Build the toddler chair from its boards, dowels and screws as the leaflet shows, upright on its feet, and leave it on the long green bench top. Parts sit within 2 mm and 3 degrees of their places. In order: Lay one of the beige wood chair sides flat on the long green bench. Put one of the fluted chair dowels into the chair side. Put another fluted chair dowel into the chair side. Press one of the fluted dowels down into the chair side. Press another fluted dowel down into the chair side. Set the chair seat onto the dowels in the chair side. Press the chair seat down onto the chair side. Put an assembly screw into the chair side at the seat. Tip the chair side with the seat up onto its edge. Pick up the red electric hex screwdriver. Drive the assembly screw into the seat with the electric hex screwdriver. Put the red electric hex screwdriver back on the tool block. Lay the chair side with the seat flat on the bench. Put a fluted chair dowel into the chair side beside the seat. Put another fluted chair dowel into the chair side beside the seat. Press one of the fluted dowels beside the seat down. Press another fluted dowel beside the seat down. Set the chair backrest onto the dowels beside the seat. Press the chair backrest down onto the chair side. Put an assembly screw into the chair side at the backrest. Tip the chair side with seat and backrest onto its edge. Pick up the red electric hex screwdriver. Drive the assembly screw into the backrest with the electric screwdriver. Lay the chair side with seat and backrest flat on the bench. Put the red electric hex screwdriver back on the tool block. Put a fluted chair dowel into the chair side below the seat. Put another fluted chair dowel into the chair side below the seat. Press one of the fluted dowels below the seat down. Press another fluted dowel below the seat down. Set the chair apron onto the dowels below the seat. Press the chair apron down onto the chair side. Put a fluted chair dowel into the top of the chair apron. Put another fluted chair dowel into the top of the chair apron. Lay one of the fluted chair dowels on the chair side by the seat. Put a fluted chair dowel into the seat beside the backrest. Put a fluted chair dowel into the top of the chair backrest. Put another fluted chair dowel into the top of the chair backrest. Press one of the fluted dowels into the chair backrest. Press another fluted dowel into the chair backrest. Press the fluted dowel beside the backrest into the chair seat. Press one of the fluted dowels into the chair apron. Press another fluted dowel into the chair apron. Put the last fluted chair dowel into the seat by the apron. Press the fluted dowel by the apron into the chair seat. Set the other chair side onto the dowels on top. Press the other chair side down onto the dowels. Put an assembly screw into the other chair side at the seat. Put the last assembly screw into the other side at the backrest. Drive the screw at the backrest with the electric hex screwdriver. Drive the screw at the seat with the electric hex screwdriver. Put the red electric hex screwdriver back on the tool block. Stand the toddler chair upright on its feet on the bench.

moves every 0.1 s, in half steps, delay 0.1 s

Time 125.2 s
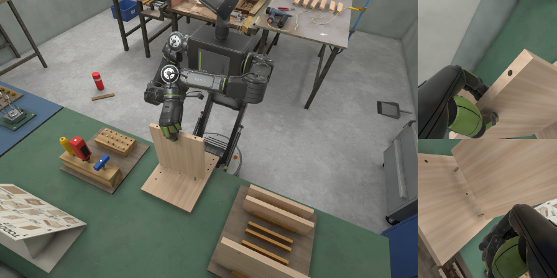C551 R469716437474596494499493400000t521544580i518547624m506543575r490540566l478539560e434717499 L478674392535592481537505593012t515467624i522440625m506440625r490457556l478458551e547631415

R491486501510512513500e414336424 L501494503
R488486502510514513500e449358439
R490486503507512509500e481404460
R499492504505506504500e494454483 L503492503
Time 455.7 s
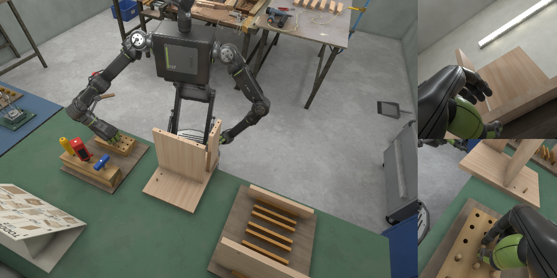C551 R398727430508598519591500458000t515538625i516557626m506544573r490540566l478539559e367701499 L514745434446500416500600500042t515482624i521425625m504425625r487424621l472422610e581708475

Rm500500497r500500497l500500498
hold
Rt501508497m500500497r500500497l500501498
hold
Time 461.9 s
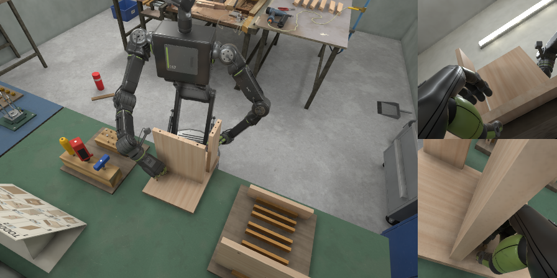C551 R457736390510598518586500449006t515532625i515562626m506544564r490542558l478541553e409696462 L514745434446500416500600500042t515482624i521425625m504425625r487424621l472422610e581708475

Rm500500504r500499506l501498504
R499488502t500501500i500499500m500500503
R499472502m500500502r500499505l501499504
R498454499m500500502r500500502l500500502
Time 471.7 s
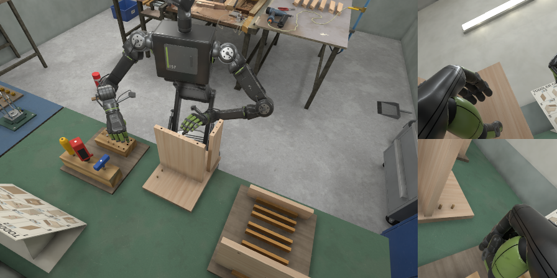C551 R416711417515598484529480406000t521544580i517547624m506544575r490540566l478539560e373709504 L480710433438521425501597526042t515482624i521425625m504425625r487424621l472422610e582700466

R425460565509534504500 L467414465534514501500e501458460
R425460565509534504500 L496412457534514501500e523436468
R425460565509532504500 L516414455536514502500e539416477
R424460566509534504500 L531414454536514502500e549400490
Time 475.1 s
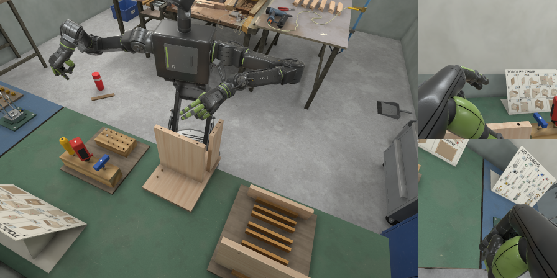C551 R344676478494600507428500431000t521544580i517547624m506544575r490540566l478539560e352676549 L488653405420559489521544587096t515510624i523396625m506397626r490460575l479462576e600646465

Lr500499496l500500493
hold
Ll501500498 B500502500
R504498501 B501507500
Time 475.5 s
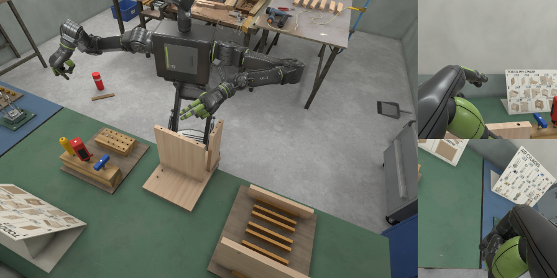C551 R344676478494600507428500431000t521544580i517547624m506544575r490540566l478539560e352676549 L488653405420559489521544587096t515512623i524394624m506394625r490460567l478462563e600646465

Ll501500498 B502513500
R507496499 B503520500
Ll500499499 B504526500
B505532500
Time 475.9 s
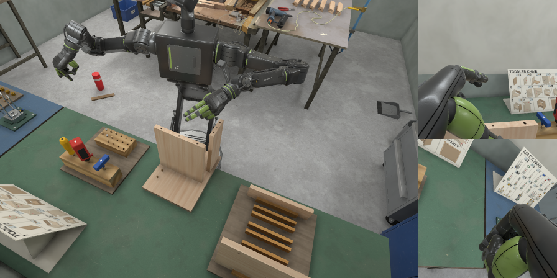C551 R350676476494600507428500431000t521544580i517547624m506544575r490540566l478539560e357676547 L494653403420560489521544587096t515512623i524394624m506394625r490459567l479462561e605646464

Ll500499499 B505538500
B506543499
B507548499
B508552500
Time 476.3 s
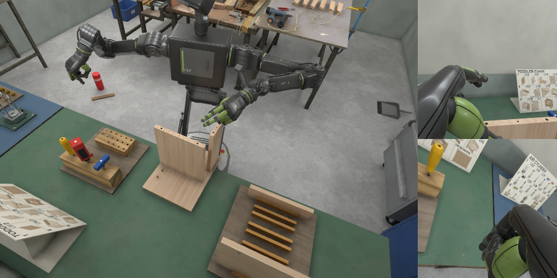C551 R366676470494600507428500431000t521544580i517547624m506544575r490540566l478539560e372676542 L511653397420559489521544587096t515512623i524394624m506394625r490459567l479461560e620646459

B508556500
B508560500
B509563500
B510565500
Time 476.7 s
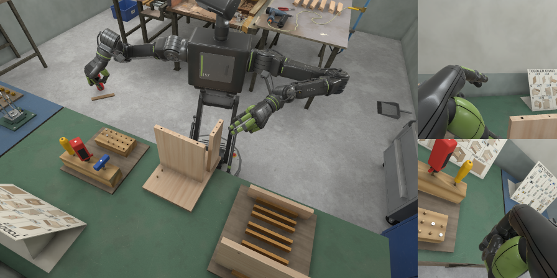C551 R390676462494600507428500431000t521544580i517547624m506544575r490540566l478539560e395676535 L534653389420559489521544587096t515512623i524394624m506394625r490459567l479461560e643646451

B510567499
B510569499
B510569500
B509569500
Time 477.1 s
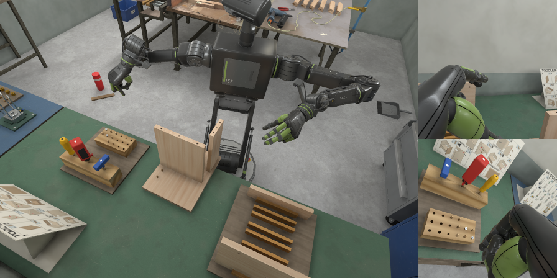C551 R418676452494600507428500431000t521544580i517547624m506544575r490540566l478539560e423676525 L562653379420559489521544587096t515512623i524394624m506394625r490459567l479461560e670646440

B509568500
L501498503 B510567499
B510566500
B509564500
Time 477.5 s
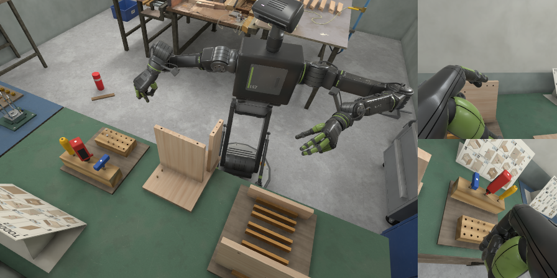C551 R446676443494600507428500431000t521544580i517547624m506544575r490540566l478539560e451676515 L590653370420559489521544587096t515512623i524394624m506394625r490459567l479461560e698646431

B509560500
B509557499
B508553500
B507548500
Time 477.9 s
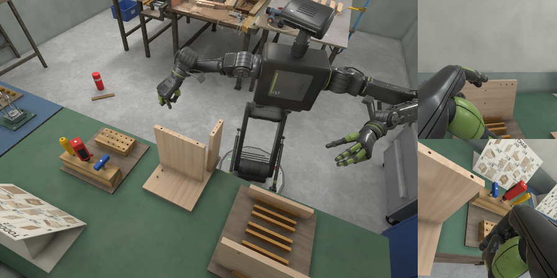C551 R471676434494600507428500431000t521544580i517547624m506544575r490540566l478539560e476676506 L615653361420559490521544587096t515512623i524394624m506394625r490459567l479461560e724646421

B506544500
B505539499
B504533500
B504527500
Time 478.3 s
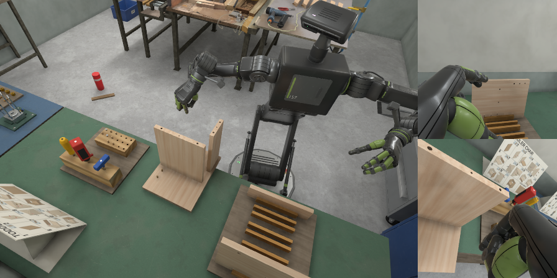C551 R489675428494600507428500431000t521544580i517547624m506544575r490540566l478539560e495676500 L633653355420559490521544587096t515512623i524394624m506394625r490459567l479461560e742646415

B503521500
B502515500
B501508500
hold
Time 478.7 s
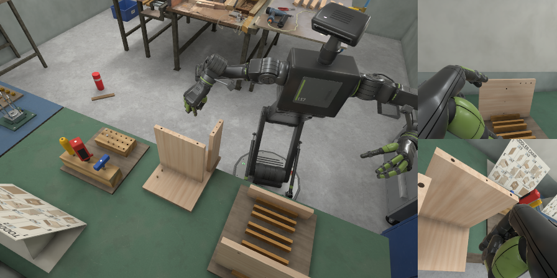C551 R497675425494600507428500431000t521544580i517547624m506544575r490540566l478539560e504676497 L641653352420559490521544587096t515512623i524394624m506394625r490459567l479461560e751646412

hold
hold
hold
hold
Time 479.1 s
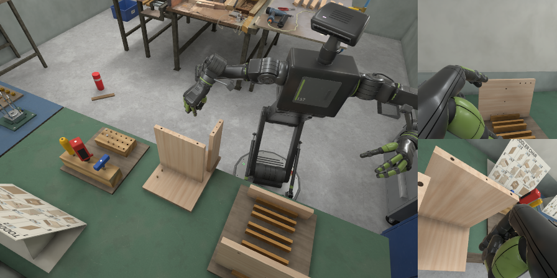C551 R496676425494600507428500431000t521544580i517547624m506544575r490540566l478539560e505676497 L640653352420559490522544587096t515512623i524394624m506394625r490459567l479461560e752646412

L495540491508504501500t500494501i500503501m500503500
L485580483515508500500t500484501i500512501m500512500
L480598479517508500500t500485501
L480596479517508500500t500488500i500511500m500512500
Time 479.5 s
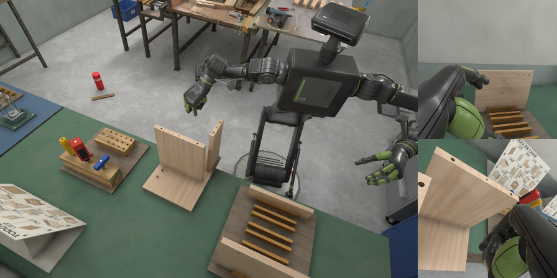C551 R496676425494600507428500431000t521544580i517547624m506544575r490540566l478539560e505676497 L638664350420560497525538589083t515501624i524403626m506402625r490459567l479461560e750648409

L482596480520508499500t500487500i500511500m500512500
Re500502500 L482596480520508499500t500486500i500512500m500512500e470502462
Re500504500 L482596480517508500500t500493500i500511500m500512500e461488456
L480594479517508500500t500497500i500509500m500505500
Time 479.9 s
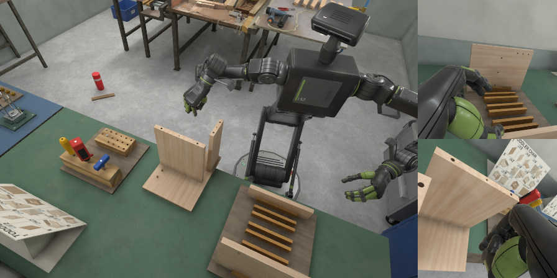C551 R496676425494600507428500431000t521544580i517547624m506544575r490540566l478539560e505676497 L633685346420559511530525592053t515485624i524417626m506417625r490459567l479461560e745651402

L482592480517508500500t500498500i500505500m500505500
L485592479518508499500i500503500m500504500
L484596481518508499500t500495499i500503499m500504499r500500499e430510448
L481596482518508499500t501480496i499512498m500511497r500500497l500500498e438542456
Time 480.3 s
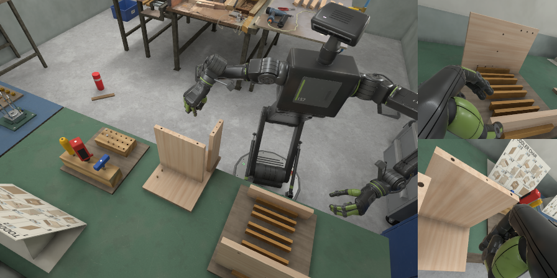C551 R496676425494600507428500431000t521544580i517547624m506544575r490540566l478539560e505676497 L629706342421557523536512592044t515483624i524424626m506424625r490459567l479461560e731643390

L483596483520508499500t500493499i500504499m500504499r500500499l500500499e443554464
L484588485517506500500t499505501i500497501m500497501r500500501l500500501e444556469
Re499502497 L490556492511504500500e465540484
hold
